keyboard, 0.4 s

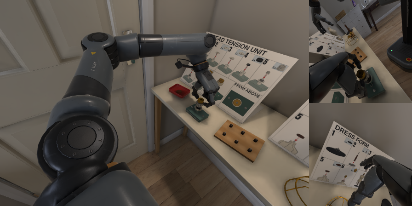R 513 244 154, 0 100 0, 98 0 22, 96, tips 17 -13 122, 29 106 123, 6 107 125, -18 107 121. L 206 392 440, -2 100 -1, -59 0 81, 21, tips 17 -21 107, 26 -72 109, 6 -44 69, -13 -41 61. Camera 471, 0 67 74, 100 0 0

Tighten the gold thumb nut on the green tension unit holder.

L> a3 f1 w2 q42 j1 middle 0 1 4 ring 0 0 3
